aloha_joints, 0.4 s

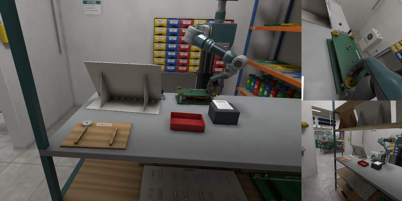R joints 90 24 -113 75 -80 104 8, 526 -154 85, 2 -1 -100, -74 -68 -1, 33, tips 15 22 124, 23 71 125, 8 70 125, -10 41 65, -22 39 59. Torso joints 760. Base. Camera 1528 -601 455, -92 5 -39, 5 100 2
[1.564, 0.412, -1.965, 1.307, -1.404, 1.821, 0.133, 0.34, 0.015, 0.022, 0.124, 0.023, 0.071, 0.125, 0.008, 0.070, 0.125, -0.010, 0.041, 0.065, -0.022, 0.039, 0.059, 0.760, 0.000, 0.000, 0.000]

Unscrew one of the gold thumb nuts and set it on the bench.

[1.474, 0.507, -1.842, 1.139, -1.088, 1.721, 0.735, 0.35, 0.014, 0.022, 0.124, 0.023, 0.071, 0.125, 0.006, 0.072, 0.125, -0.010, 0.040, 0.066, -0.021, 0.039, 0.059, 0.765, 0.000, 0.000, 0.000]
